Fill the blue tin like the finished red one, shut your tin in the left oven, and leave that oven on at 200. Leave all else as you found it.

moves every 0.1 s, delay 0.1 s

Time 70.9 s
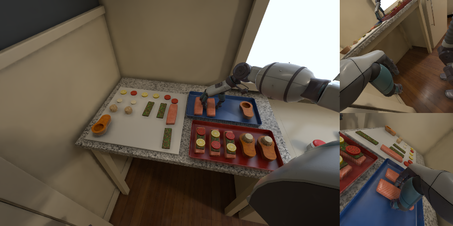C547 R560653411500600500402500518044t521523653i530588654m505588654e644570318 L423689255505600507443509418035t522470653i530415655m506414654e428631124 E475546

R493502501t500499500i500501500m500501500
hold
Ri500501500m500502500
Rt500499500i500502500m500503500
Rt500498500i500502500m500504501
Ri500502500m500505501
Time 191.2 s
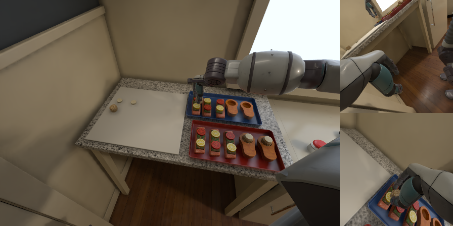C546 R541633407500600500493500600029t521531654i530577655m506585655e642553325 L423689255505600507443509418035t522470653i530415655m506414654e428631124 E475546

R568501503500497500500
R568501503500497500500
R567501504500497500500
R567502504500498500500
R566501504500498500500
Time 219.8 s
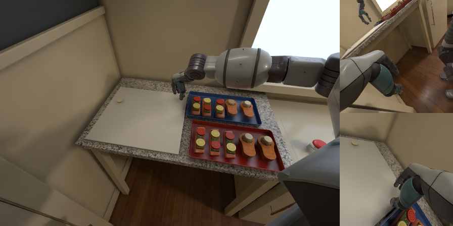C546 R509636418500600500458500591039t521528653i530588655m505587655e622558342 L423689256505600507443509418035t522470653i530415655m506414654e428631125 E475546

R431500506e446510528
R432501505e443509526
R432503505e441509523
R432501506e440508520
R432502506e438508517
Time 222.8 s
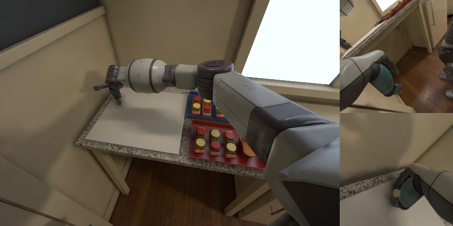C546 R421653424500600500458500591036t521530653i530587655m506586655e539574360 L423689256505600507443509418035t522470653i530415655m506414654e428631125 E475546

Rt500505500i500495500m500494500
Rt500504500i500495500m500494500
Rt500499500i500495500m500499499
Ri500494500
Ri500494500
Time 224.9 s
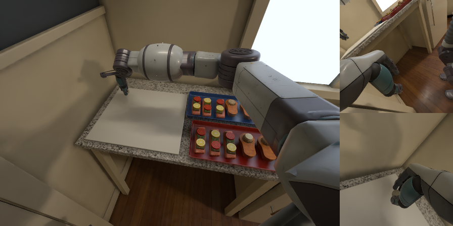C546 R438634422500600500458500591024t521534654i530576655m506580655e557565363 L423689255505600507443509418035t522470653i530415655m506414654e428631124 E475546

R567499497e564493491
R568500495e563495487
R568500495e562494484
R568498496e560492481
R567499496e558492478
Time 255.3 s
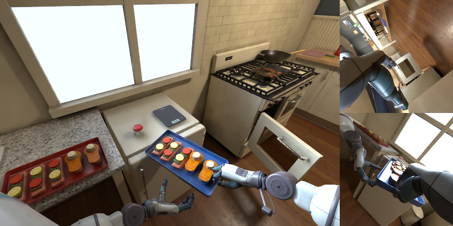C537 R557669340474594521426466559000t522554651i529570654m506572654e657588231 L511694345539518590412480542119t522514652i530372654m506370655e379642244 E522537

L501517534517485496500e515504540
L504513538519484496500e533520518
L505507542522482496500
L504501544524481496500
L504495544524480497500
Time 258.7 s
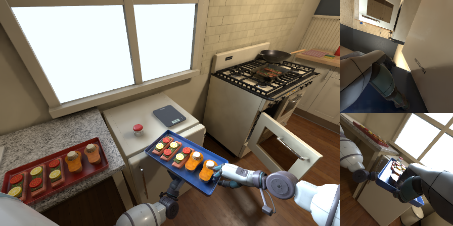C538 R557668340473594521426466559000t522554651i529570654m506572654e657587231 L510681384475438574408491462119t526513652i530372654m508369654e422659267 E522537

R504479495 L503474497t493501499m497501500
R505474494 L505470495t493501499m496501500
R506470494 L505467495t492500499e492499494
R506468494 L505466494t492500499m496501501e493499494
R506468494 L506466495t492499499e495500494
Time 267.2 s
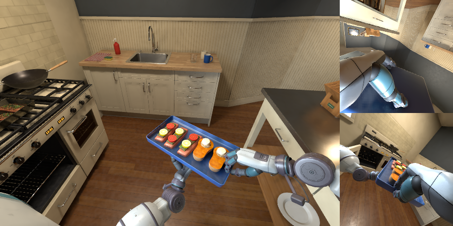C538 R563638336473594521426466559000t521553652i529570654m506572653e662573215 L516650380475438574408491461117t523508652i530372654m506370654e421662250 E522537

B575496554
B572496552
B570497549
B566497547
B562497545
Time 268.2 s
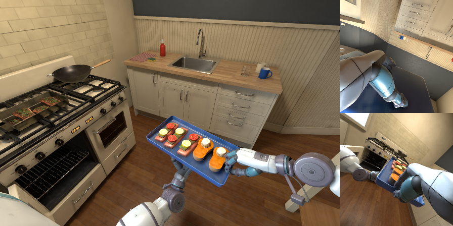C538 R563638336473594521426466559000t521553652i529570654m506572653e663573221 L516651379475438574408491462117t523509652i530372654m506370654e422662252 E522537

B529497521
B523498517
B516499512
B509499507
hold
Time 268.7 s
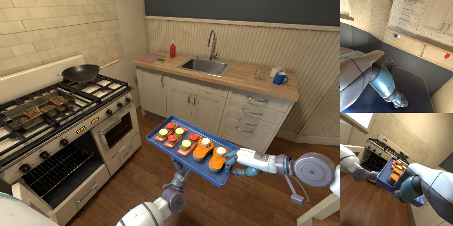C538 R563638336473594521426466559000t521553652i529570654m506572653e663573220 L516651379475438574408491461117t523509652i530372654m506370654e422662251 E522537

hold
hold
hold
hold
L500500500500500500500
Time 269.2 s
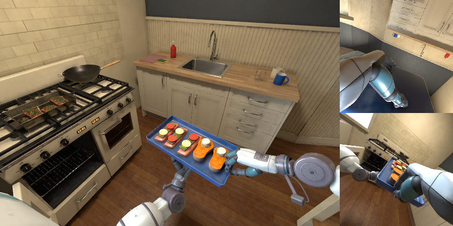C537 R563638336473594521426466558000t521553652i529570654m506572653e664573222 L516650380475438574408491461117t523509652i530372654m506370654e423662253 E522537

hold
B502498504
B506496512
B512493523
B519489533
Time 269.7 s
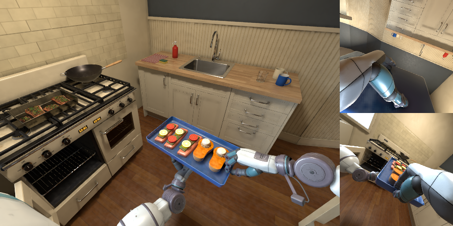C537 R563638336474594521426466558000t521553652i529570654m506572653e664573221 L516651380475438574408491461117t523509652i530372654m506370654e423662253 E522537

B524486542
B529484551
B533482559
B537480566
B540478572
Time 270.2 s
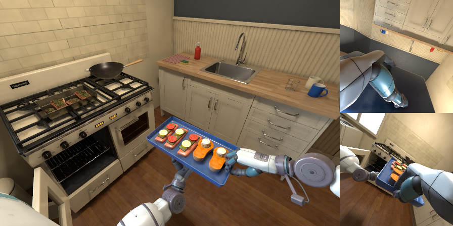C537 R563638336473594521426466558000t521553652i529570654m506572653e662573217 L516651380475438574408491461117t523509652i530372654m506370654e422662253 E522537

Lm496504501 B544477577
B547475582
B549474585
B550474588
B551474589
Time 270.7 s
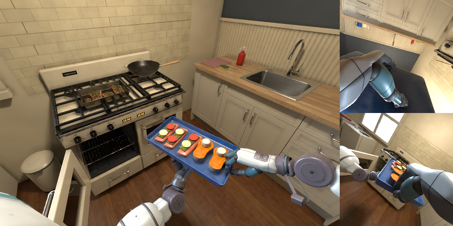C538 R563638336473594521426466558000t521553652i529570654m506571653e661573215 L516651379475438574408490461117t523509652i530372654m505370655e421662253 E522537

B551474589
Lm497503500 B550474588
B549475586
B547475583
B545476578
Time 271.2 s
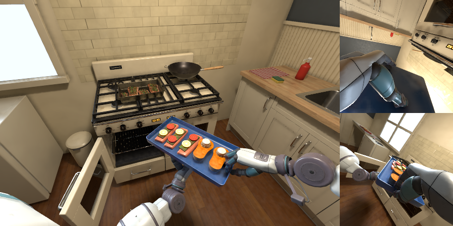C538 R563638336473594521426466559000t521553652i529570654m506571653e663573222 L516651379475438574408490461117t523509652i530372654m505370654e423662252 E522537

Lm498503501 B541478573
B538480567
B533482560
B529484552
B524486544
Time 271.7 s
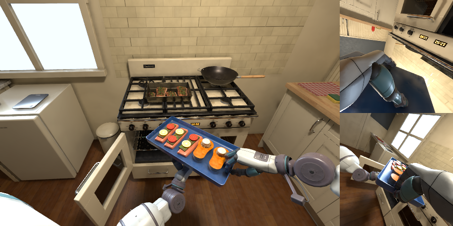C538 R563638336473594521426466559000t521553652i529570654m506571653e662573217 L516651379475438574408490461117t523508652i530372654m506370655e422662252 E522537

Lm497503500 B519488535
B514491525
B508495515
hold
hold
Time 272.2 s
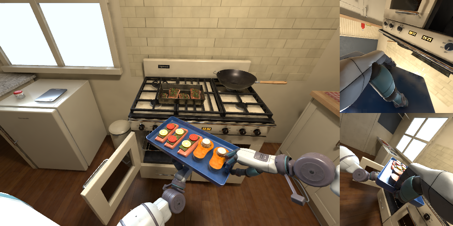C538 R563638336473594521426466559000t521553652i529570654m506571653e663573221 L516651379475438574408490461117t523509652i530372654m506370654e422662251 E522537

hold
hold
hold
hold
hold
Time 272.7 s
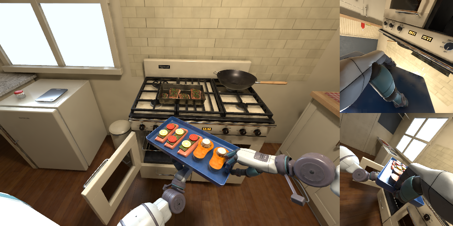C538 R563638336473594521426466559000t521553652i529570654m506571653e663573221 L516651379475438574408491461117t523509652i530372654m506370654e423662252 E522537

hold
L499499499m497503501
L500499499500500500500
hold
hold
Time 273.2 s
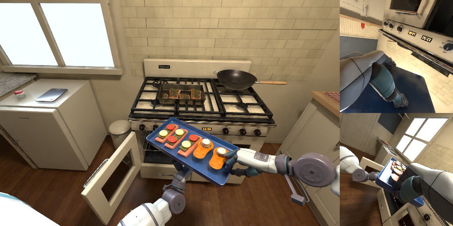C538 R563638336473594521426466559000t521553652i529570654m506572653e664573222 L516652379475438574408491461117t524509652i530372654m506370655e423662252 E522537

hold
R490502496500504500500 L496500503500504500500e490497505
R480505492500508500500 L492503506500508500500e481494510
R472507490501510500500e496516500 L490504509501511500500m497502500e472490519
R471507491501511500500 L490504510501512500500
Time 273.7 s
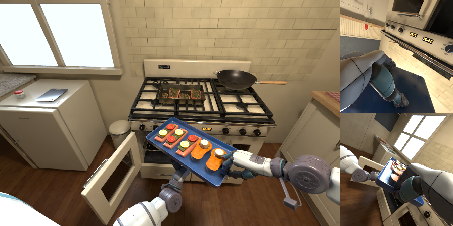C538 R558640334475594522431467564000t521553652i529570654m506572653e663573222 L515653381480438576406491467117t524509652i530372654m506370655e420661253 E522537

R471508491501511500500 L491504510501512500500
R467509492501513500500 L490506510500513500500
R463510492501515500500 L489506511500515500500
R458511492501516501500 L487507512500516500500
R456511494501516500500 L487508513501516500500
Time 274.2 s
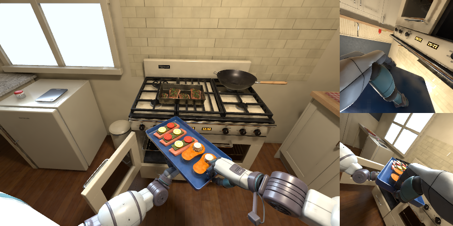C538 R542645331481594527446467577000t521553652i529570654m506571653e656593221 L511658386497438579401491490117t524509652i530372654m506370654e403653268 E522537

R455512495501516500500 L488508512501517500500
R454512497501517500500 L488509512500517500500
R454512498501517500500 L489509511500517500500
R453512499501517499500 L489510511500516500500
R453512501501516499500 L489509511501516500500
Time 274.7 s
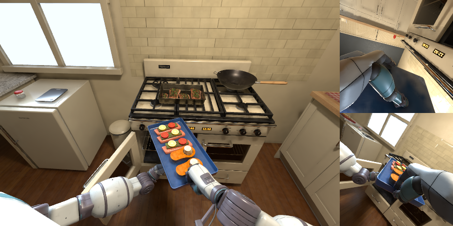C538 R521651329489594532471466589000t521553652i529570654m506571653e635625226 L506664391519438576402492518117t524508652i530372654m506370654e392640287 E522537

R453512503501516499500 L489508510501516500500m497501501e499479532
R458510503501514500500 L491507509501514500500
R466507503501511500500 L494505507500511500500
R480504501500507499500 L497502504500507500500
L500498501m497501500
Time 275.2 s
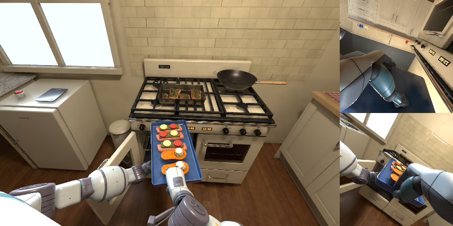C538 R502657331497594534493466594000t521553652i529570654m506571653e605647232 L502670395537438569409492541117t525508652i530372654m506370655e392632300 E522537

R499499499
hold
L500497500
R499499499
R499502498 L500500499
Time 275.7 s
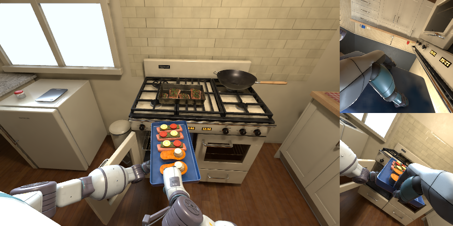C538 R501657332498594534494466594000t521553652i529570654m506571653e601649233 L502669396538438569410492542117t525508652i530372654m506370655e393631302 E522537

R499507497500499501500e501507500 L500506498500500501500e498510494
R499512497e500515500 L500512497499500501500e498519490
R499518497499500501500e497524500 L499519497e496526489
R499518498500500500500e495528501 L499517499500499499500e497529491
R500521499e496531500 L500519500e498532492
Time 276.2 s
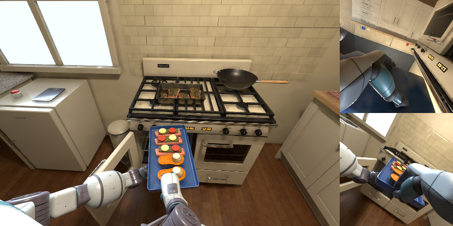C538 R499658325497595532494467594000t521553652i529570654m506571653e598649227 L499672389539439569410491542117t524508652i530372654m505370654e390633293 E522537

R500526498e495534498 L500525499m498501500e500535491
R500525499e495534498 L501523501e502535492
R500524499e495533499 L501521501e501533493
R500522499e495532500 L501519500500500500500e498531494
R500519500e496531502 L501516501e497528495
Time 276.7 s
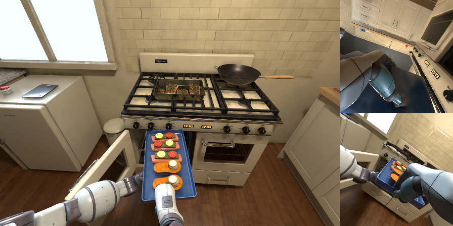C538 R495658315497595532494468594000t521553652i529570654m506571653e592651215 L495671378538439570410492542117t524508652i530372654m505369654e387635279 E522537

R500518500e496530502 L501516502m498502501e498528496
R500520500e496529501 L501518501e500529496
R500521500e497528500 L501518501e501529495
R500520499e497527500 L501517501501499500500m499502501e501527495
R500520499e497526500 L501517501e501527496
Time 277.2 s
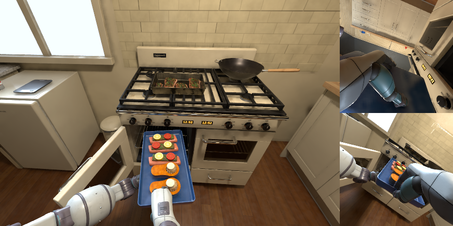C538 R492654309497595533494467594000t521553652i529570654m506571653e588652210 L493668373539439570410491543117t524508652i530372654m505369654e384635271 E522537

R500519499e497526500 L501516501e501526496
R500518500e498525501 L501516501e501526496
R500519499501500500500e498524500 L501517501e502526496
R500519499e498524500 L501517501e502526496
R500520499e498524500 L501518501m498503500e503526495
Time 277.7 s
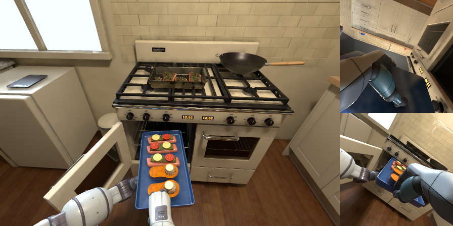C538 R491652306497594533494467594000t521553652i529570654m506571653e586652206 L492666370539439569410491542117t524508652i530372654m506369655e383636266 E522537

R500520500e498524500 L500517501501499499500e504526495
R500521500e498523499 L500518501e504526496
R500520500e498523499 L501518501e504525496
R500521499e499522499 L501518501e504525495
R500520499501500499500e499522499 L501518500m497502501e504525495
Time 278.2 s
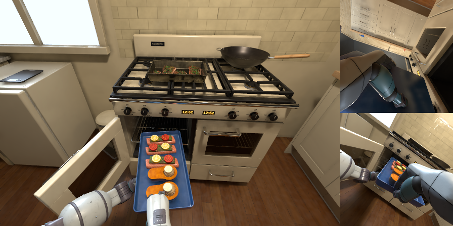C538 R490651303497594533494467594000t521553652i529570654m506571653e584652203 L491664367538438569410491542117t524508652i530372654m506370654e384637261 E522537

R500520499e499522499 L500517501e503524495
R500520499e499522499 L501518501e504525495
R500521500e500522499 L501519501e505526495
R500520500e500522500 L501518501m497503501e506526494
R500517500e499522501 L500515501e505525494
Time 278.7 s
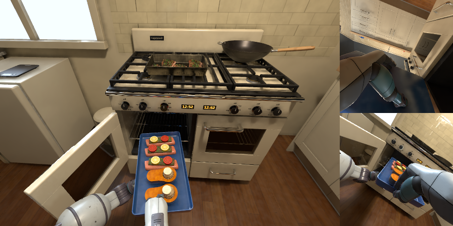C538 R489651301498594534494466594000t521553652i529570654m506571653e582652200 L490664365538438569410491542117t524508652i530372654m506370655e385639256 E522537

R500514499e499522502 L500511501e503524494
R500509499e499517502 L501507500e503520494
R500504499e500509501 L501502500501500500500e505513494
Re500502500 L501497501m498503500e505506496
Le503502499
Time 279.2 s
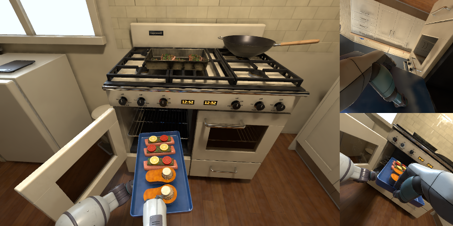C538 R488649299498594534494466594000t521553652i529570654m506571653e581653198 L489661363538438569410491542117t524508652i530372654m505370655e386641251 E522537

hold
L500498500
R500499499
hold
R500500499 L500498500
R500505499e501506499 L500504500e505509495
R500513499e500514499 L500512500e509520491
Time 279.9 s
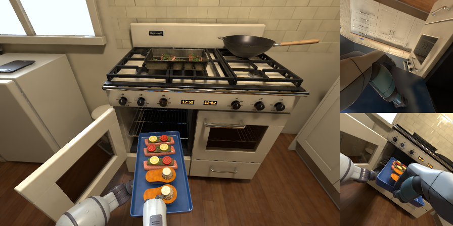C538 R488649299498594534494466594000t521553652i529570654m506571653e581653198 L489662364538438569410491542117t524508652i530372654m506370654e387642250 E522537

R500521498e500522498 L501521499e510528490
R500526499e500524497 L500524500500500500500e511530492
R500527499e500524496 L501526500e511530493
R500524499e499524498 L500522500e508528494
R500523499e499525499 L501521500e506527496
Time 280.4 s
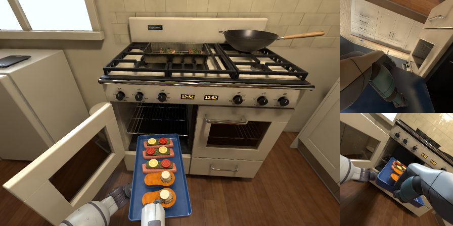C538 R487651296498594533494466594000t521553652i529570654m506571653e580652194 L488664360538438569410491542117t524508652i530372654m506370654e391643243 E522537

R500521500e499525501 L500519501e504526496
R500522500e499525500 L501521501e505526497
R500520500e498525501 L500518501e504525496
R500520499e498526501 L501518500m498502501e503526496
R500520499e498527501 L501518501e504527496
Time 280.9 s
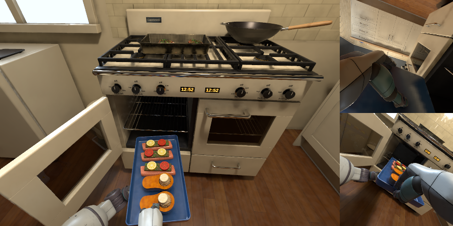C538 R486649293498594533494466594000t521553652i529570654m506571653e578651190 L486662357538438569410491542117t524508652i530372654m506370654e392644237 E522537

R500519500e498527502 L501516501e505528495
R500514500e497527505 L500511501e503526494
Re497518505 L500503501m498503501e503518494
L501497501
hold
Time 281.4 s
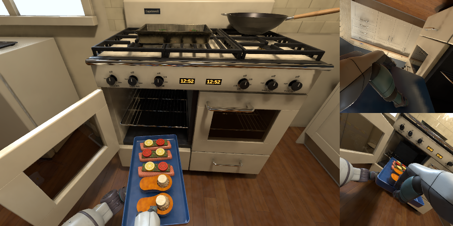C538 R485645289498594534494466594000t521553652i529570654m506571653e575652188 L485657353538438569410491542117t524508652i530372654m506369655e392645231 E522537

hold
hold
hold
hold
Lm498503500
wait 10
Lm498503501
hold
hold
hold
